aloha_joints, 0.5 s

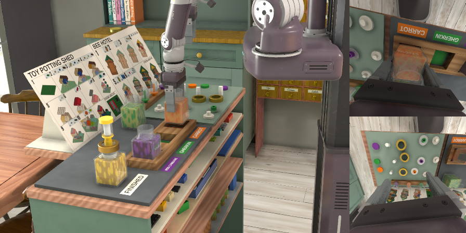R joints 32 19 24 106 0 32 -32, 365 -378 1135, 0 0 -100, 0 100 0, 94. L joints -39 53 20 86 0 20 27, 385 -79 968, 1 0 -100, 21 98 0, 74. Torso joints 904. Base. Camera 120 1490 1534, 16 -92 -36, -99 -15 -4
[-0.689, 0.929, 0.353, 1.502, -0.003, 0.349, 0.479, 0.79, 0.554, 0.330, 0.410, 1.844, -0.001, 0.558, -0.553, 1.00, 0.904, 0.000, 0.000, 0.000]

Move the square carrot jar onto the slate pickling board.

[-0.687, 0.975, 0.357, 1.468, -0.004, 0.332, 0.476, 0.64, 0.554, 0.330, 0.411, 1.844, 0.000, 0.558, -0.554, 1.00, 0.904, 0.000, 0.000, 0.000]
